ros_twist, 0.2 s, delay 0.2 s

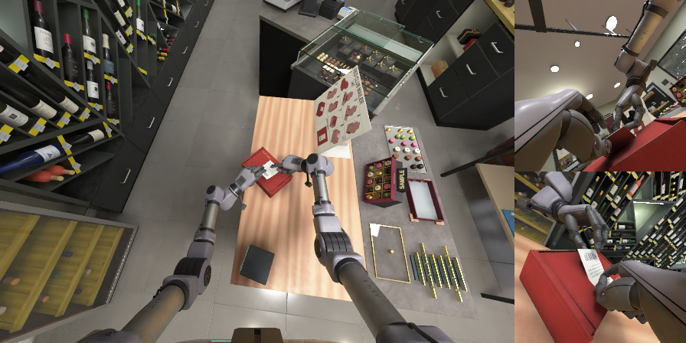R 580 -134 942, 10 21 -97, 44 87 23, 0, tips 33 78 95, 27 112 120, 5 40 64, -11 38 59, -27 36 54. L 553 -24 989, 60 -66 -45, -30 33 -89, 19, tips 15 -28 125, 22 -62 125, 5 -62 125, -11 -40 66, -27 -38 59. Base. Head 0 66. Camera 220 0 1748, 41 0 -91, 0 -100 0

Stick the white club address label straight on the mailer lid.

right_twist: {linear: {x: 0.000, y: 0.000, z: 0.000}, angular: {x: 0.00, y: 0.00, z: 0.00}}
right_gripper: {position: 0.000}
right_thumb: {thumb_x: 0.000, thumb_y: 0.000, thumb_z: 0.000}
right_index: {index_x: 0.000, index_y: -0.006, index_z: 0.001}
right_middle: {middle_x: 0.000, middle_y: 0.000, middle_z: 0.000}
right_ring: {ring_x: 0.000, ring_y: 0.000, ring_z: 0.000}
right_little: {little_x: 0.000, little_y: 0.000, little_z: 0.000}
left_twist: {linear: {x: -0.042, y: 0.051, z: 0.001}, angular: {x: 0.21, y: 0.17, z: 0.00}}
left_gripper: {position: 0.015}
left_thumb: {thumb_x: 0.000, thumb_y: 0.000, thumb_z: 0.000}
left_index: {index_x: 0.000, index_y: 0.000, index_z: 0.000}
left_middle: {middle_x: 0.000, middle_y: 0.000, middle_z: 0.000}
left_ring: {ring_x: 0.000, ring_y: 0.000, ring_z: 0.000}
left_little: {little_x: 0.000, little_y: 0.000, little_z: 0.000}
cmd_vel: {linear: {x: 0.000, y: 0.000}, angular: {z: 0.00}}
head: {pan: 0.00, tilt: 0.00}
